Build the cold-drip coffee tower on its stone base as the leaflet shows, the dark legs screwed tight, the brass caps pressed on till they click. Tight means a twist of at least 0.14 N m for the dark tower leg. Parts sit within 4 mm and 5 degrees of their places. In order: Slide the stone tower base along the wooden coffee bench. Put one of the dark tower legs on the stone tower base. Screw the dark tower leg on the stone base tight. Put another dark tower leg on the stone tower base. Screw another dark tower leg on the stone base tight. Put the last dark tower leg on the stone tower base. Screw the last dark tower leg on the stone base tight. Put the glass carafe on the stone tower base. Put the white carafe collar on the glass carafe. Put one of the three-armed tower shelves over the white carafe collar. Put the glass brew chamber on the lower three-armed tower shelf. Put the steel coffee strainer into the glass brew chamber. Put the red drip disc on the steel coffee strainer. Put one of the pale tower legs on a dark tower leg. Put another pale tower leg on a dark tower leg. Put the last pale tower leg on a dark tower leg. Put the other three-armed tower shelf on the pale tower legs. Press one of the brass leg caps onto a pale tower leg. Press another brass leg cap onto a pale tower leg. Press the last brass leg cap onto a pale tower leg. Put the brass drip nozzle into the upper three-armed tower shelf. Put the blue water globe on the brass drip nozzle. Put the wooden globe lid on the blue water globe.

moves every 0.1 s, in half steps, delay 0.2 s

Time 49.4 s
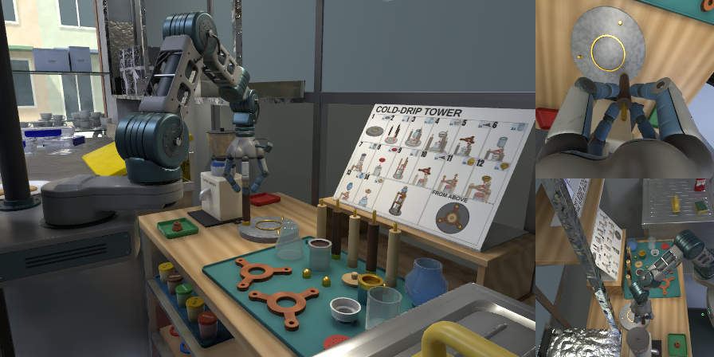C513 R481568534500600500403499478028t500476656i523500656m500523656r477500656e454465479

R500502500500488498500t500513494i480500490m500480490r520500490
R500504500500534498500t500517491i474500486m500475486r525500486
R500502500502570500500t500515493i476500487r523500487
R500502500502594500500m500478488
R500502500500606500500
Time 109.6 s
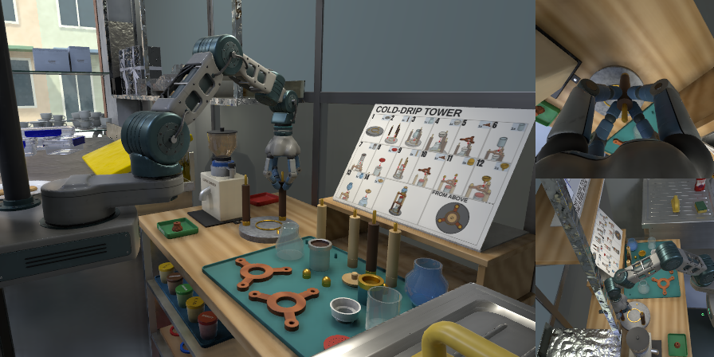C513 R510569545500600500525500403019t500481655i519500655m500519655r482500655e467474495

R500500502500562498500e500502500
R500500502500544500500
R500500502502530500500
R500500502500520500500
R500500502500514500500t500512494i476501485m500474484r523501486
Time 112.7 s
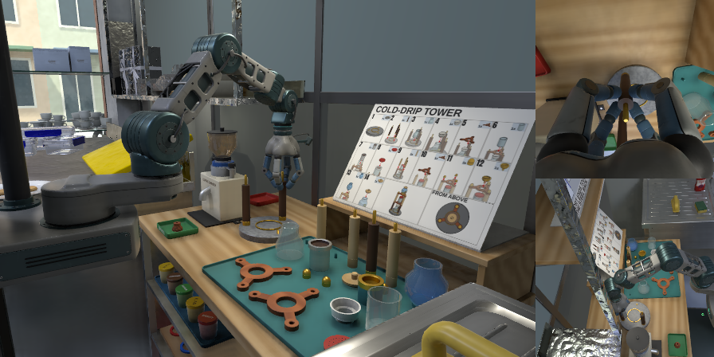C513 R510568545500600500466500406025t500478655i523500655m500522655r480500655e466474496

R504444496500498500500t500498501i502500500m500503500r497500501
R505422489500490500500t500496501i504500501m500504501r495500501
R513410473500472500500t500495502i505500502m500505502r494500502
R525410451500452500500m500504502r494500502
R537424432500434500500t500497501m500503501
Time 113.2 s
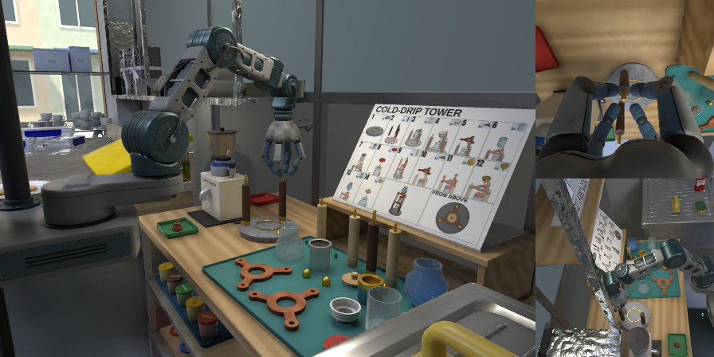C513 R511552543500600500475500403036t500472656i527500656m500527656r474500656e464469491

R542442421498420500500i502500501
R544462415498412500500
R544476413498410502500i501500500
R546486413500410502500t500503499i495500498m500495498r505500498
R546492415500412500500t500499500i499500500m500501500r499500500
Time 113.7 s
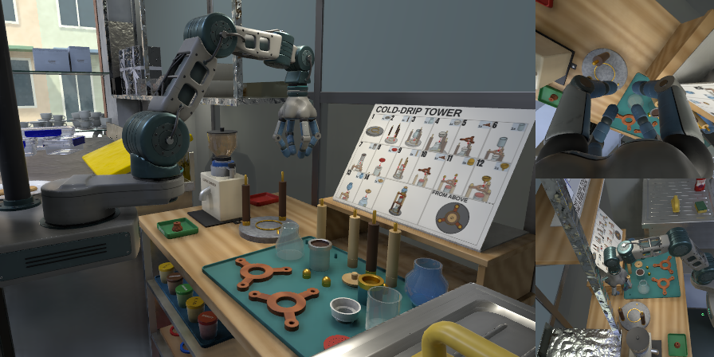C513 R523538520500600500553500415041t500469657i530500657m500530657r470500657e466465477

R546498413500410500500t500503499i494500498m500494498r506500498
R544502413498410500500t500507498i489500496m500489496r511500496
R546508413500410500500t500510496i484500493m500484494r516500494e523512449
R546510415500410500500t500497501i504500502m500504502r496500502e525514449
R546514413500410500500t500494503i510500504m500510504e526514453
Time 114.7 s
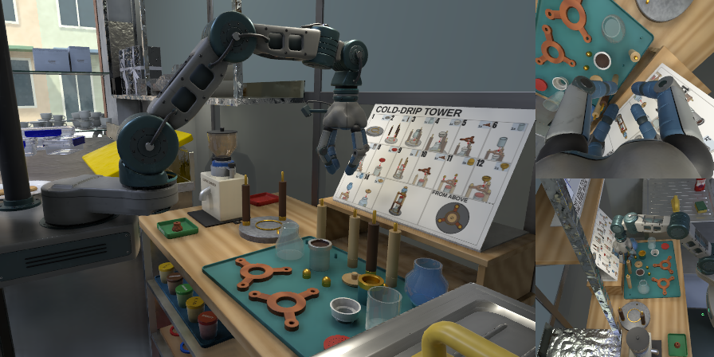C513 R547543476500600500584500554040t500470658i529500657m500529657r471500657e479471452

R542538419500416498500
R537540430500426498500
R526534453498450498500
R514526477498472498500
R503514492
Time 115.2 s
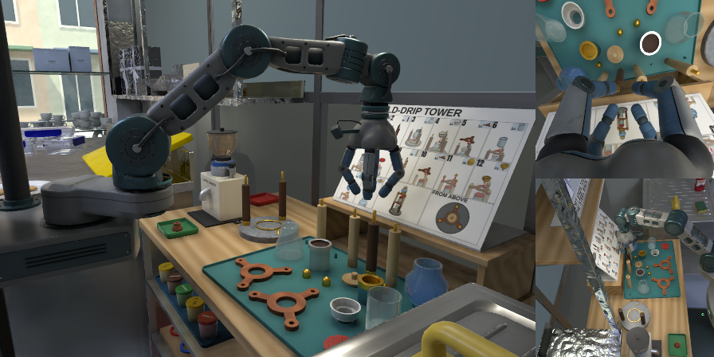C513 R557552457500600500531500595040t500470658i529500657m500529657r471500657e487479443

hold
R500500500500500500500
hold
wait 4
R500502502
hold
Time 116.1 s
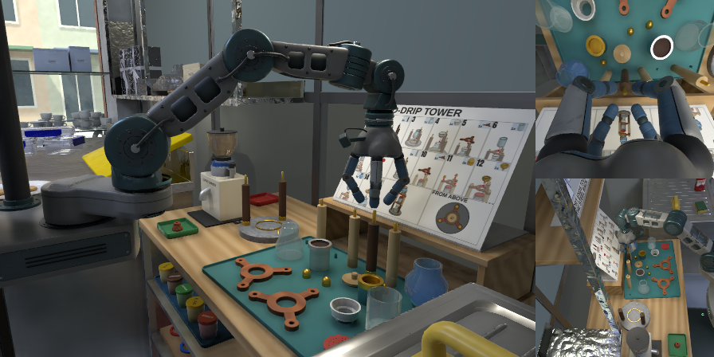C513 R558554456500600500526500597040t500470658i529500657m500529657r471500657e488480442

hold
hold
R500508498
R500520496
R500538498
R500552500
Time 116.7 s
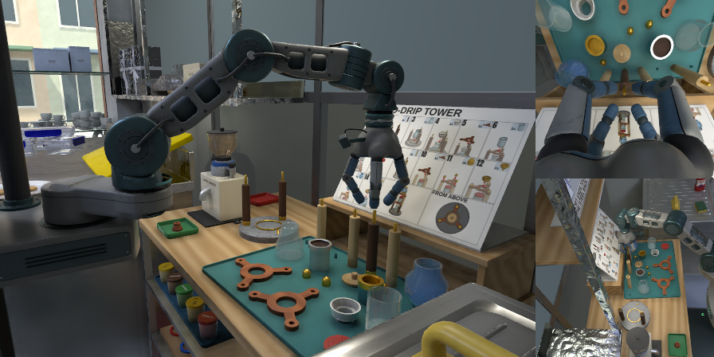C513 R558556456500600500526500597040t500470658i529500657m500529657r471500657e488480442

R500560500
R500556500
R500544500
R500528500t500506500i494500500m500494500r506500500
R500514498t500513500i488500500m500488500r512500500
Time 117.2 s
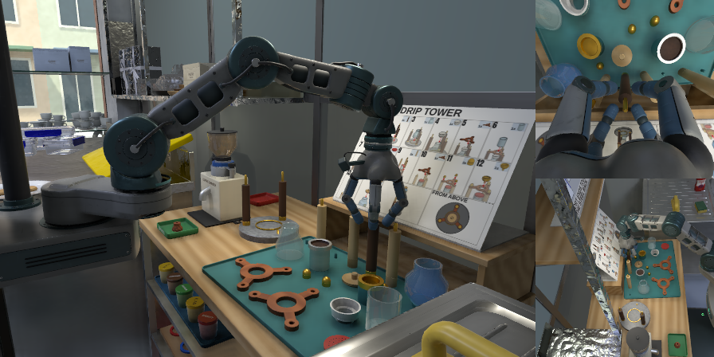C513 R558569456499600500526500597040t500470658i529500657m500529657r471500657e490484442

R500506500t500513500m500488500r512500500
Rt500503499i497500499m500497499r504500499
R502500502t500504497i493500496m500493496r507500496
R504502502t500505496i491500495m500490495r509500495
R506500501
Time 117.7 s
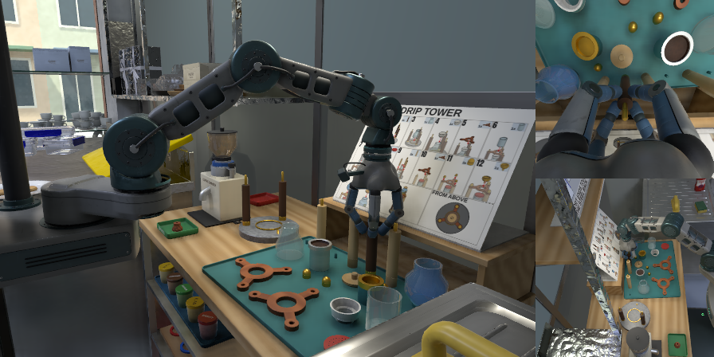C513 R558572456500600500526500597023t500480658i521500658m500522658r479500658e491485442

Rt500505498i492500497m500491497
R500498502
hold
hold
R500486500e497502494
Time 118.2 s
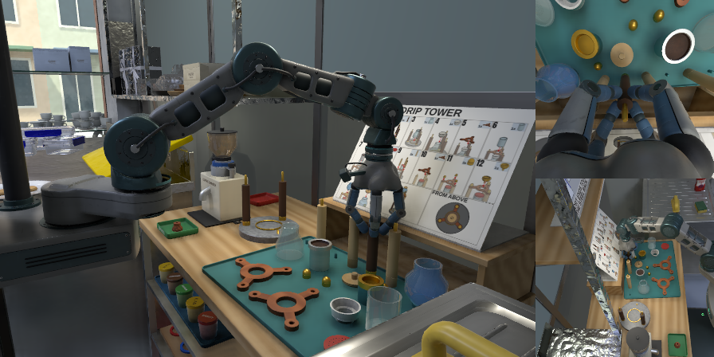C513 R559572456500600500526500597020t500481657i520500657m500520657r480500657e491486443

R500468500
R500444498
R500424500
R500412502
R500408500
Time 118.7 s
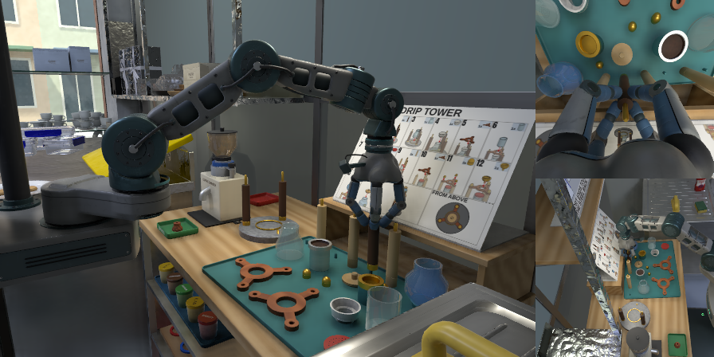C513 R559564456500600500526500597020t500481657i520500657m500520657r480500657e489483442

R498406502
R493404507500494500500
R478408524500476500500
R460416544500456502500e471464527
R442438566498438502500e455454533
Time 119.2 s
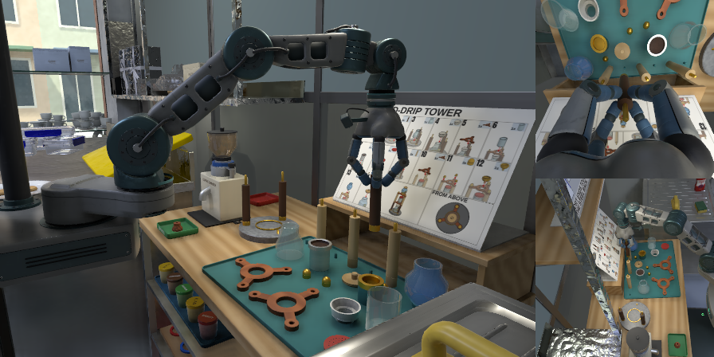C513 R558539457501600500522500597020t500481657i520500657m500520657r480500657e486477444

R431460579500426500500e446454525
R428482582500418500500e446464519
R425498580498418502500e450474519
R424510584498418502500
R424518584500418500500
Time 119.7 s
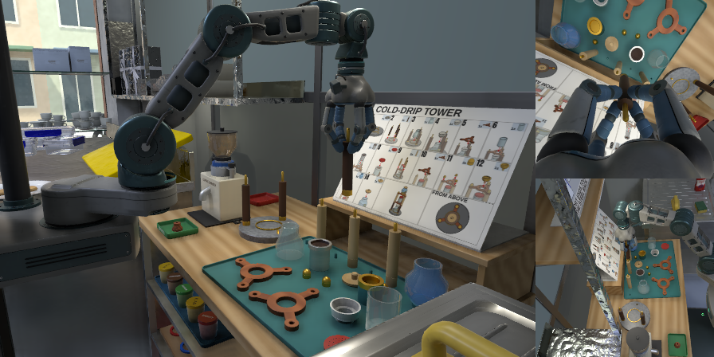C513 R541527476501600500460500592020t500481657i520500657m500520657r480500657e472466450

R427528580500420500500t500504499m500491496
R429536577500422502500
R433546577500426502500
R435556573502430502500
R440566566502434500500
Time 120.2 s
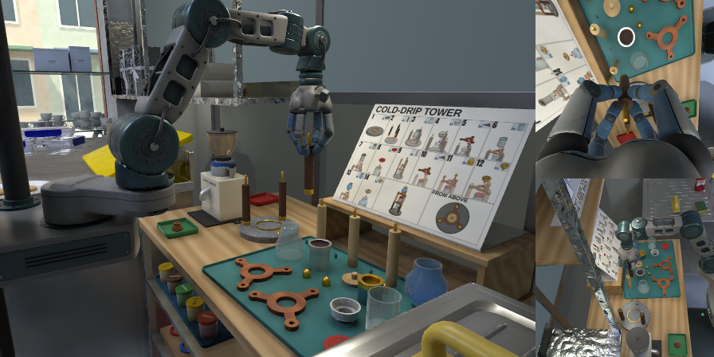C513 R521534497500600499408500540020t500481657i520500657m500520657r480500657e463463456

R447574557502442500500
R460580544500456500500
R473580531500470500500
R485562516502484500500
R494540505502494500500
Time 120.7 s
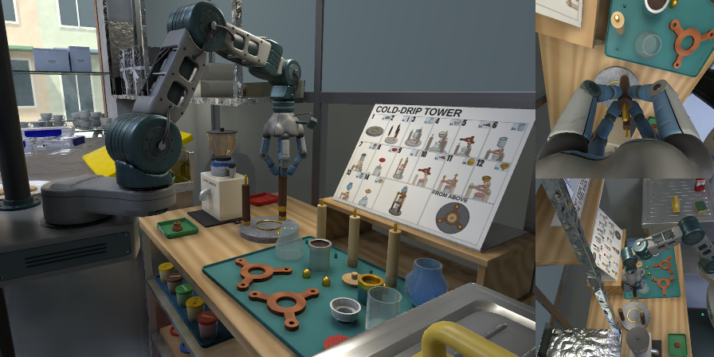C513 R507554512500600499401500489020t500481657i520500657m500520657r480500657e462465463

R498518500
hold
hold
hold
Rt500504498m500490495
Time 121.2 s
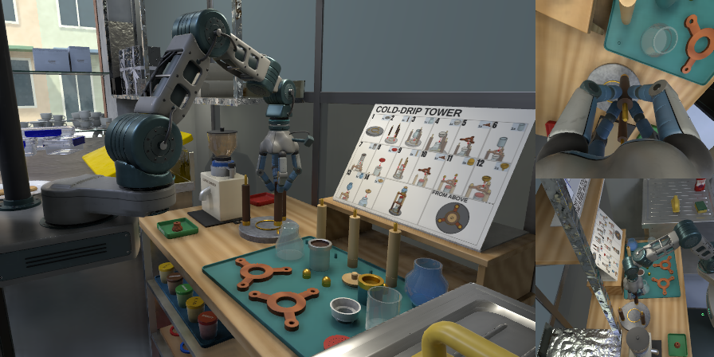C513 R506562514500600500401500484020t500481657i520500657m500520657r480500657e463467464

hold
R500502500
R502510498
R502516498
R500514498
R500512500
R500512500
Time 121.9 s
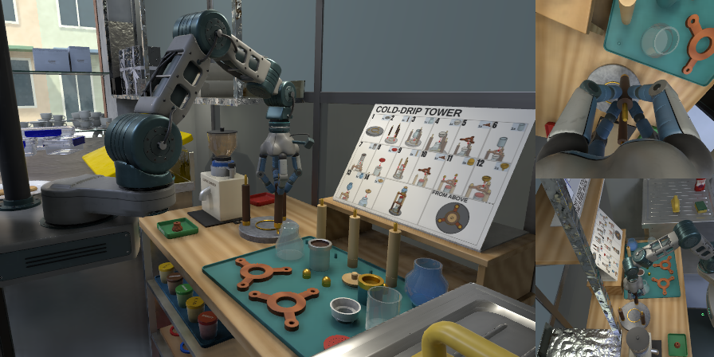C513 R506564513500600500401500485020t500481657i520500657m500520657r480500657e463467465

R500510500
R500508500i492499497r507499497
R498506500
R498506502
R496504504
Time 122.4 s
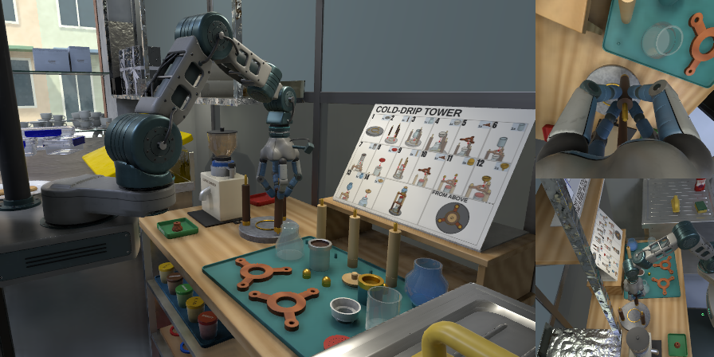C513 R506567513500600500401500485020t500481657i520500657m500520657r480500657e464468466

R496504504
R498504504i494499497r509499496
hold
hold
R498502502500538500500t500509496i485499493m500483491r515499493e500506498
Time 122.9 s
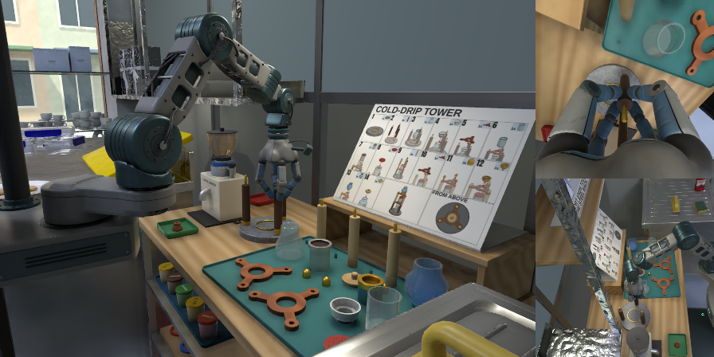C513 R506568514500600500401500485020t500481657i519500657m500520657r480500657e464468466

R498502502500580500500t500516492i476499486m500474484r525499486
R498504502500604500500t500518490i472499483m500470481r528499483
R498502502500614502500i472499483r528499483
R498502502500620502500i473499483r528499483
R498502504500620500500i473499483r528499483
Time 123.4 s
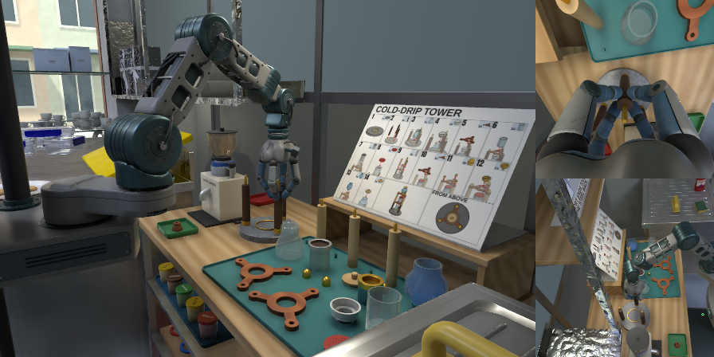C513 R506568514500600500415500552018t500482656i518500656m500519656r481500656e464468466

R498502504500620500500i473499483r528499483
R500502502500620500500
R500502502500620500500
R500502504500620500500e500500502
R500502502502620500500
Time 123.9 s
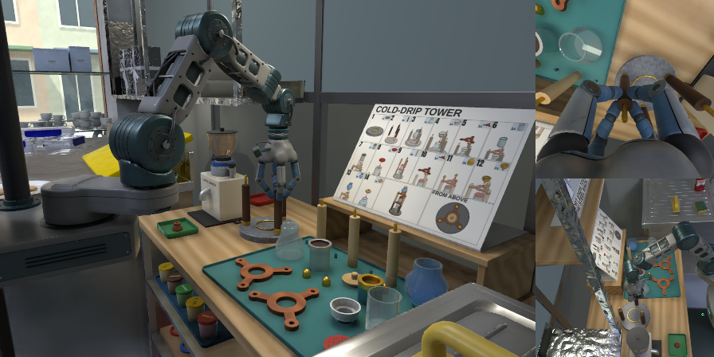C513 R505568514500600500509500600018t500482656i518500656m500519656r481500657e463466468

R500502502502620500500
R500502502500620500500
R500502502500618500500
R500502502500620500500i473499483r528499483
R500502502502620500500i473499483r528499483
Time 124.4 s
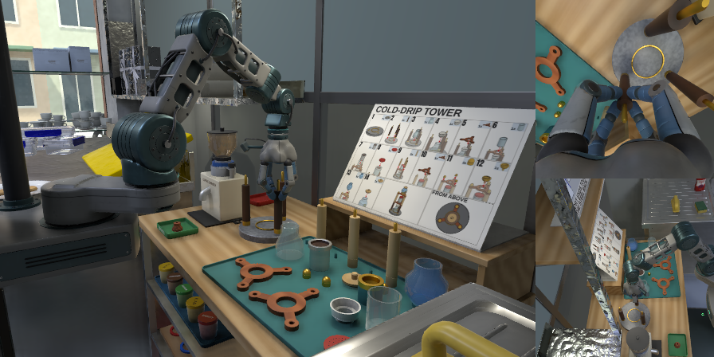C513 R505568514500600500597500526018t500482656i518500656m500519656r481500657e463465469

R500502502502620500500i473499483r528499483e500498502
R500502502500620500500i473499483r528499483
R500502502500620500500i473499483r528499483
R498502502500620500500i473499483r528499483
R498502502500620500500i473499483r528499483
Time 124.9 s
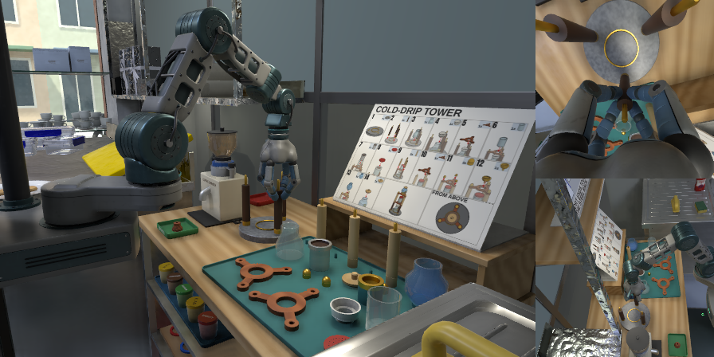C513 R506568514500600500565500424018t500482656i518500656m500519656r481500657e463464471

R498502502500618500500i473499483r528499483
R498502502500610500500t500517491i473499483r528499483e498498502
R498502502500594500500t500513494i479499488m499477487r522499488
R498502502500556500500t500504498i493500496m500492496r508500496
R498500502500514500500t500499500i501500500m500501500r499500500
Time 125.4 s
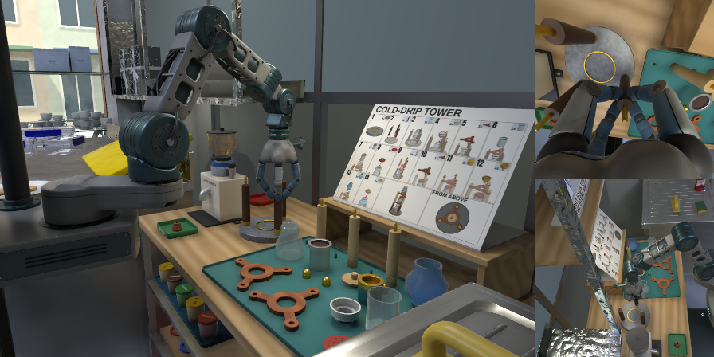C513 R506568514500600500480500402018t500482656i518500656m500519656r481500657e462463472

R498498502500464500500t500497500i503500500m500503500r497500500
R498498502500422500500t500495500i504500500m500505500r495500500
R498498500500396500500t500488500i511500500m500511500r489500500
R500500498500384500500i512500500m500511500
R502500498500380500500t500493501i508500501m500508501
